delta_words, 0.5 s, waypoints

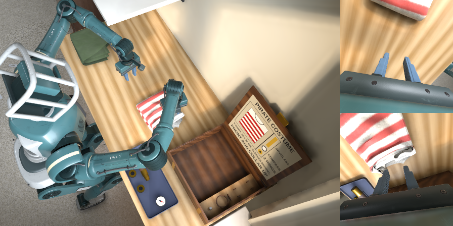R 76 1166 570, 3 100 -4, 94 -2 35, 35. L -132 1168 768, 5 100 -2, -75 2 -66, 35. Base. Camera 1284, 5 90 44, 100 -5 0

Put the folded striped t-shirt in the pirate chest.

R left 3 down 7 away 46 tipaway 3 cw 33 tipleft 1 L left 1 down 6 near 27 tipnear 2 ccw 33 tipright 3
